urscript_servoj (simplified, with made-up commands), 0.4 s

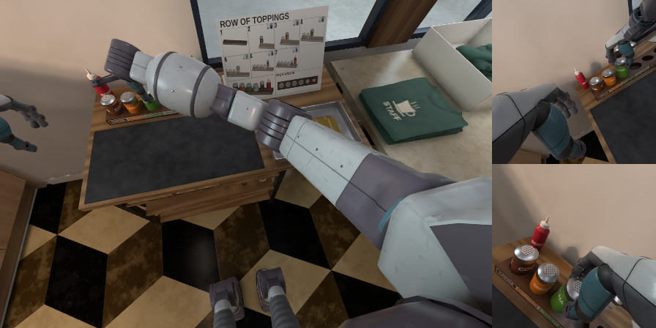R joints 77 -1 -62 72 13 -74 51, 828 235 864, 9 1 -100, 98 17 9, 46, tips 22 22 153, 34 88 154, 9 88 155. L joints 80 89 -70 115 61 -46 38, 623 507 955, 1 0 -100, -100 -1 -1, 63, tips 21 -17 154, 34 -99 155, 9 -100 154. Torso joints 479. Base. Camera 177 -13 1420, 43 -9 -90, -21 -98 0
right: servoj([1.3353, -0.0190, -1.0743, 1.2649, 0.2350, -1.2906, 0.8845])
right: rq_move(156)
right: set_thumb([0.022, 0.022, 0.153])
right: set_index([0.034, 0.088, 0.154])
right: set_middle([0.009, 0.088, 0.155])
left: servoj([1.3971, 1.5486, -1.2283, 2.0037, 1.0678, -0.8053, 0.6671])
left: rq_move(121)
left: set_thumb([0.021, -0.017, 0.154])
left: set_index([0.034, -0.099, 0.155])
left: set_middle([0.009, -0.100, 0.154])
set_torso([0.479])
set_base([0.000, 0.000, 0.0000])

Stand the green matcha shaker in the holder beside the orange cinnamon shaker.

right: servoj([1.3189, -0.0220, -1.0791, 1.2446, 0.2202, -1.2638, 0.8874])
right: rq_move(188)
right: set_thumb([0.023, 0.041, 0.150])
right: set_index([0.033, 0.079, 0.153])
right: set_middle([0.009, 0.079, 0.152])
left: set_thumb([0.021, -0.016, 0.154])
left: set_index([0.034, -0.100, 0.155])
left: set_middle([0.009, -0.100, 0.155])
